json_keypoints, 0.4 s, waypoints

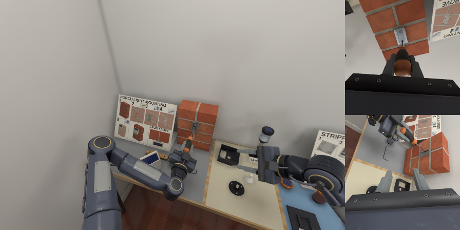R 467 -101 285, 42 70 -58, 68 19 71, 48. L 542 120 201, 100 0 0, 0 94 35, 29. Base. Camera 55 29 746, 76 27 -59, 33 -94 0
{"right": {"points": [417.4, -184.6, 355.4, 444.4, -107.1, 261.5, 490.1, -94.3, 309.5]}, "left": {"points": [422.1, 119.5, 200.6, 542.0, 143.0, 209.4, 542.2, 97.1, 192.2]}, "base": [0.0, 0.0, 0.000]}

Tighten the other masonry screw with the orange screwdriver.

{"right": {"points": [417.7, -184.6, 355.3, 444.6, -107.1, 261.4, 490.4, -94.3, 309.4]}, "left": {"points": [425.0, 120.3, 201.1, 545.0, 123.4, 210.8, 545.0, 117.4, 191.7]}, "base": [0.2, 0.0, 0.000]}
